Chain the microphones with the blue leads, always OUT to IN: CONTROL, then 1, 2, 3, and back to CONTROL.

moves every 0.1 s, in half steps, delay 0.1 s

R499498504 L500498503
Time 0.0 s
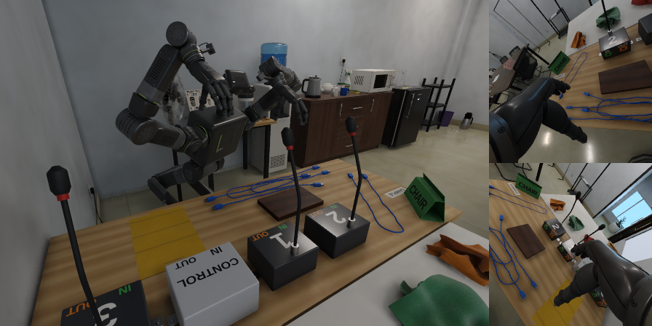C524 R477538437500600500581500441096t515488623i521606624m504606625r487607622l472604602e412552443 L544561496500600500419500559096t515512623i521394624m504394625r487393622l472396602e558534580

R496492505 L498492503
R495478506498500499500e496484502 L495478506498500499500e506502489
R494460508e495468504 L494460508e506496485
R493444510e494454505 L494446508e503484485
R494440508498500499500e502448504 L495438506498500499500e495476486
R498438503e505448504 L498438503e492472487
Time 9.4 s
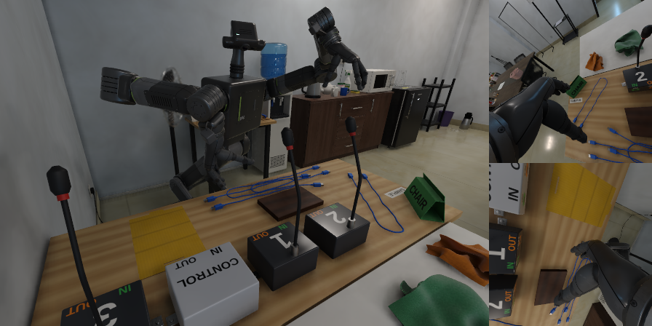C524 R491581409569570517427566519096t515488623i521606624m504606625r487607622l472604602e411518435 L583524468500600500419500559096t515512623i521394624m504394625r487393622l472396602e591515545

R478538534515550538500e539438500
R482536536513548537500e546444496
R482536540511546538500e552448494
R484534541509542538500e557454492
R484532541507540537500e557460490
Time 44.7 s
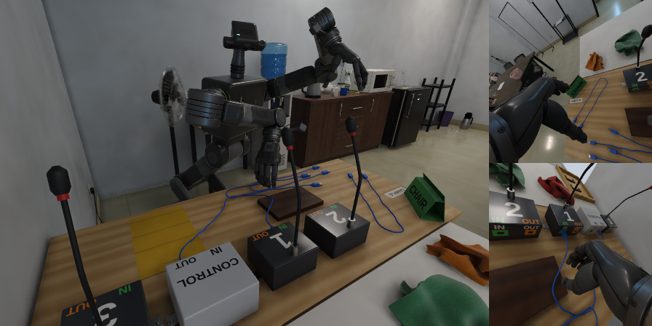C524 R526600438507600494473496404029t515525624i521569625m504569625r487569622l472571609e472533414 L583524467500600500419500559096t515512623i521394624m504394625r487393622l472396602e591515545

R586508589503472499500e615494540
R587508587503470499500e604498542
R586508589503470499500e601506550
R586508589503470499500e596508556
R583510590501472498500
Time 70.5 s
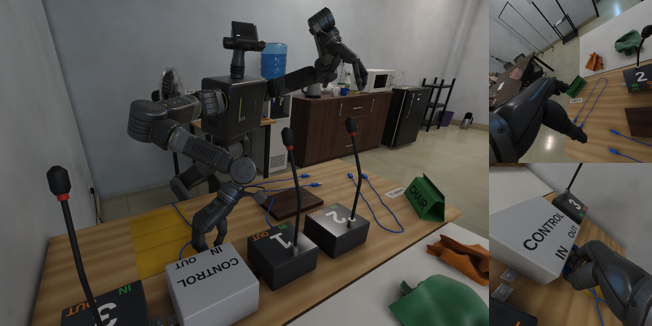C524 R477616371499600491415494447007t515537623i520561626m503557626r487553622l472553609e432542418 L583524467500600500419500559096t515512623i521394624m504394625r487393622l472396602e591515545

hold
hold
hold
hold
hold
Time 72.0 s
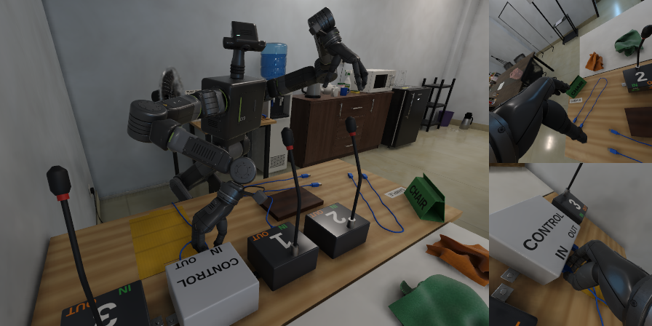C524 R477616371499600491415494447007t515537623i520561626m503557626r487553622l472553609e432542418 L583524467500600500419500559096t515512623i521394624m504394625r487393622l472396602e591515545

hold
hold
hold
hold
hold
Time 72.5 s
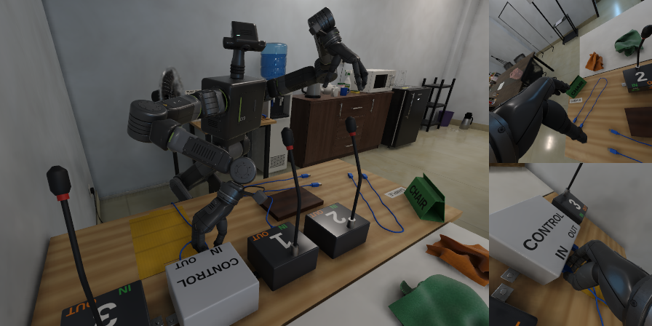C524 R477616371499600491415494447007t515537623i520561626m503557626r487553622l472553609e432542418 L583524467500600500419500559096t515512623i521394624m504394625r487393622l472396602e591515545

hold
hold
hold
hold
hold
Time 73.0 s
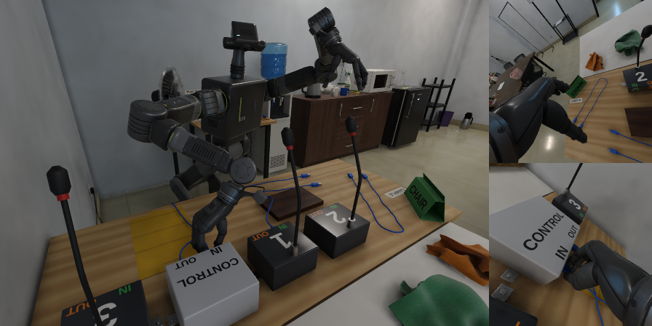C524 R477616371499600491415494447007t515537623i520561626m503557626r487553622l472553609e432542418 L583524467500600500419500559096t515512623i521394624m504394625r487393622l472396602e591515545

hold
hold
hold
hold
hold
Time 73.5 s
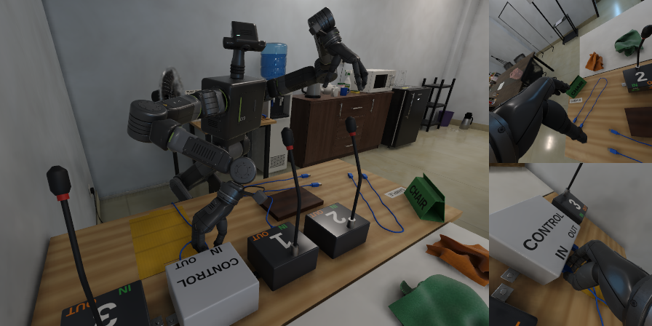C524 R477616371499600491415494447007t515537623i520561626m503557626r487553622l472553609e432542418 L583524467500600500419500559096t515512623i521394624m504394625r487393622l472396602e591515545

hold
hold
hold
hold
hold
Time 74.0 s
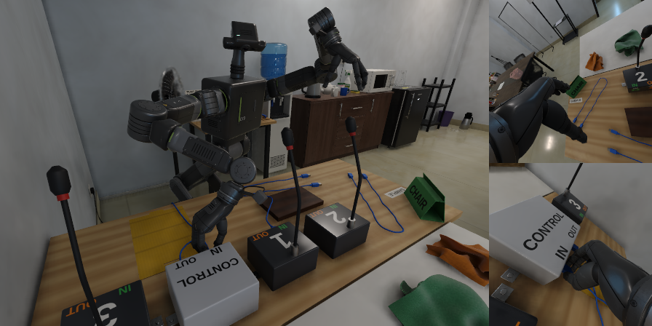C524 R477616371499600491415494447007t515537623i520561626m503557626r487553622l472553609e432542418 L583524467500600500419500559096t515512623i521394624m504394625r487393622l472396602e591515545

hold
hold
hold
hold
hold
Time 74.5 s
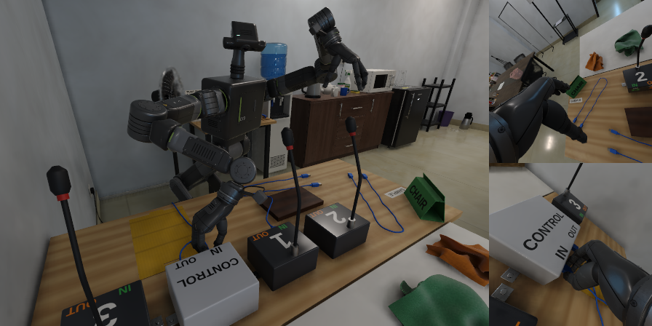C524 R477616371499600491415494447007t515537623i520561626m503557626r487553622l472553609e432542418 L583524467500600500419500559096t515512623i521394624m504394625r487393622l472396602e591515545

hold
hold
hold
hold
hold
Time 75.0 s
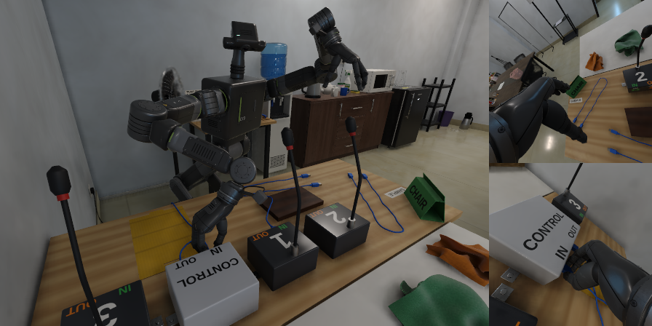C524 R477616371499600491415494447007t515537623i520561626m503557626r487553622l472553609e432542418 L583524467500600500419500559096t515512623i521394624m504394625r487393622l472396602e591515545

hold
hold
hold
hold
hold
